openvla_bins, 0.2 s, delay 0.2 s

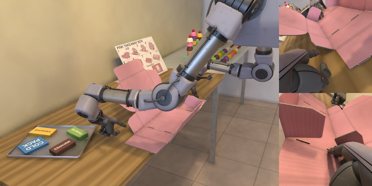R 270 53 1441, 5 92 38, -88 22 -42, 96, tips 17 -27 117, 28 125 114, 5 131 118, -18 122 115, -42 112 96. L -123 200 1113, 6 92 38, -50 35 -79, 0, tips 33 -78 96, 30 -140 101, 5 -26 89, -9 -23 82, -24 -25 80. Base. Camera 1387, -6 -93 -37

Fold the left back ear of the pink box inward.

128 128 128 128 128 128 255 128 128 128 128 128 128 128 128 128 128 128 128 128 128 128 146 121 116 128 120 126 0 128 128 128 128 128 128 128 127 125 128 126 125 128 128 126 128 128 128
